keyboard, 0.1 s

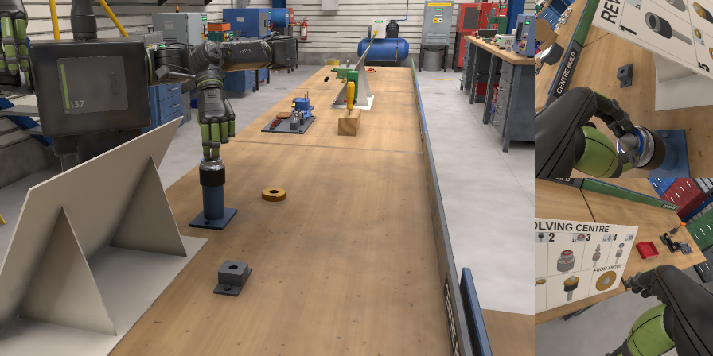R -445 92 900, 0 100 0, 41 0 -91, 96, tips 15 -12 123, 21 106 124, 4 106 125, -13 107 122, -28 104 102. L -129 305 1038, 1 100 -1, -23 2 97, 20, tips 15 -29 124, 23 -64 125, 6 -64 125, -10 -40 66, -22 -39 60. Base. Camera 466, 0 33 94, 100 1 0

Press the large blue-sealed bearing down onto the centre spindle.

L> f2 k1 z2
